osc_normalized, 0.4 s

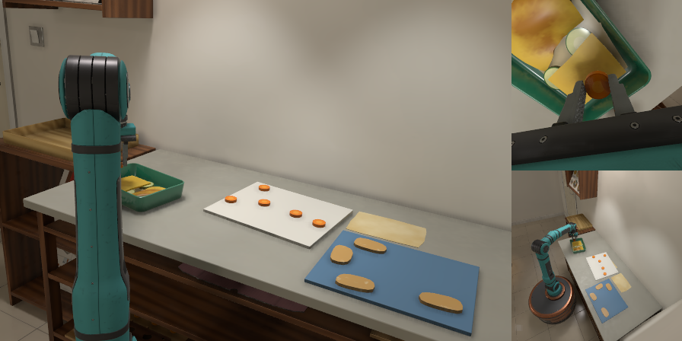R 555 354 101, 0 -1 -100, -71 71 -1, 33. Camera -574 -574 600, 87 35 -33, 40 -92 7

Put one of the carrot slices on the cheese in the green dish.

[-0.009, 0.055, 0.000, 0.000, 0.000, 0.000, 0.43]
